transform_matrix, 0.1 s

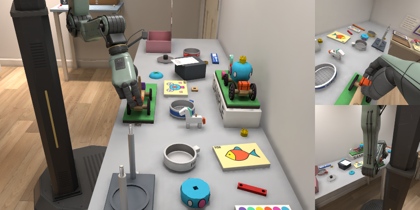R 179 -365 83, 29 7 -95, -33 -93 -17, 21, tips 19 35 149, 30 76 150, 8 74 150, -14 50 71. Base. Camera -82 -1221 558, 32 81 -49, 93 -37 0
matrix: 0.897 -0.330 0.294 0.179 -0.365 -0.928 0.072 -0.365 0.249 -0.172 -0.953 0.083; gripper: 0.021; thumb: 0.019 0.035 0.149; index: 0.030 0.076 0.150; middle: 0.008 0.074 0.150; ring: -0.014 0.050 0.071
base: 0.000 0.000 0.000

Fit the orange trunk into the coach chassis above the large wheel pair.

matrix: 0.899 -0.332 0.285 0.179 -0.359 -0.932 0.049 -0.364 0.249 -0.147 -0.957 0.082; gripper: 0.006; thumb: 0.019 0.040 0.148; index: 0.030 0.073 0.150; middle: 0.008 0.071 0.149; ring: -0.014 0.049 0.072
base: 0.000 0.000 -0.001
